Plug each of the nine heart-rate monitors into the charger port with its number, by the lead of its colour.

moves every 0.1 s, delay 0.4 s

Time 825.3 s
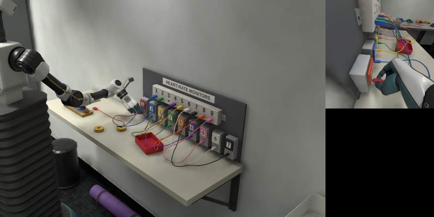C524 R468730752547584525546501411000t514537623i516556625m507545562r490543556l478542551e376688707

hold
hold
Rt507528487
hold
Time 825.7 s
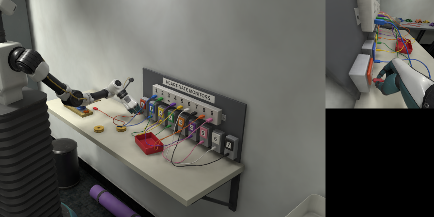C524 R468730752548584525545501411000t513537623i516557625m507545562r490543556l478542551e376688707

hold
R500499502500497500500
R499499499499495501500
R498499497499495501500
R496498497
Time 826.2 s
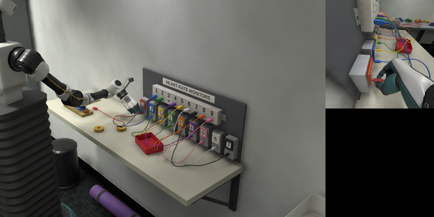C524 R468730752549584525545501411000t513537623i516557625m507545562r490543556l478542551e376688707

R495498497500498500500
R494497497
hold
hold
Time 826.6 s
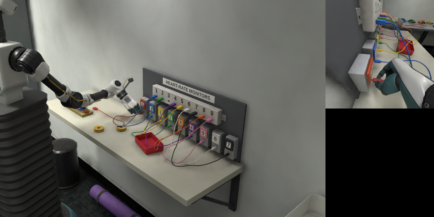C524 R468730752546584527550501413000t515537623i516557625m507545562r490543556l478542551e376690705

hold
hold
R500498500
R500498500
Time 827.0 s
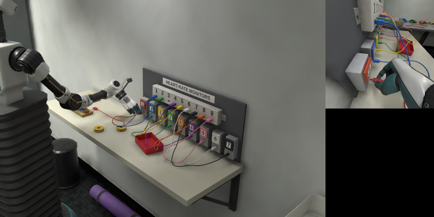C524 R466730751546584528551501414000t515537623i516557625m507545562r490543556l478542551e374692703

R500498501
R500498501
R500498501
R500498501
R501498501
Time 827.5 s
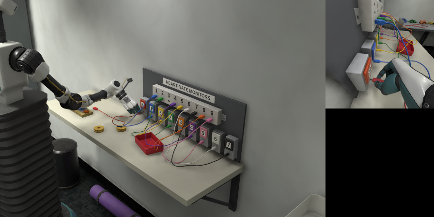C524 R467730751546584527551501414000t515537623i516557625m507545562r490543556l478542551e375691703

R501497502
R501497502500502500500
R500498503500503499500
hold
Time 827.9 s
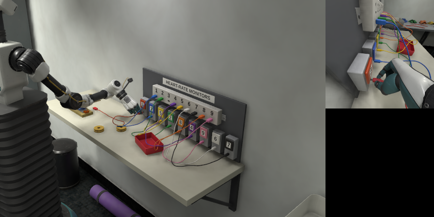C524 R467730751546585527551501414000t515537623i516557625m507545562r490543556l478542551e375691704

hold
R500498501501500500500t506528487
hold
hold
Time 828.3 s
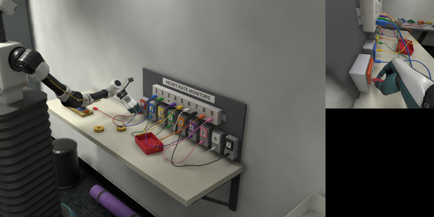C524 R468730752547584526548500412000t515537623i516557625m507545562r490543556l478542551e376689706

hold
R501498502500501500500
R501498503
R501499503501502499500
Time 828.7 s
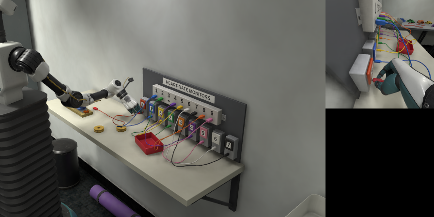C524 R468730752547584526548501412000t515537623i516557625m507545562r490543556l478542551e376689706

R502500503
R502499504501501499500
R502498504501501499500
hold
